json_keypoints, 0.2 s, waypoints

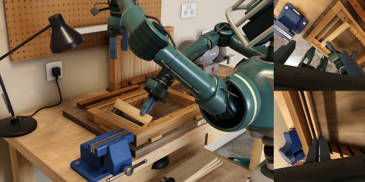R 394 216 94, 6 64 -77, 0 -77 -64, 5. L 420 318 347, 0 0 -100, 50 -87 0, 110. Base. Camera -411 1038 621, 67 -65 -36, -69 -72 2
{"right": {"points": [385.9, 139.1, 186.1, 393.5, 225.4, 102.2, 393.5, 206.4, 86.3]}, "left": {"points": [420.0, 317.5, 466.6, 452.7, 261.5, 346.6, 388.0, 374.2, 346.7]}, "base": [0.0, 0.0, 0.000]}

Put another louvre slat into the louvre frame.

{"right": {"points": [389.5, 141.5, 183.0, 390.9, 226.2, 97.4, 391.0, 210.9, 84.6]}, "left": {"points": [420.4, 317.9, 466.8, 452.4, 261.1, 346.9, 388.1, 374.1, 346.6]}, "base": [0.1, 0.5, 0.000]}
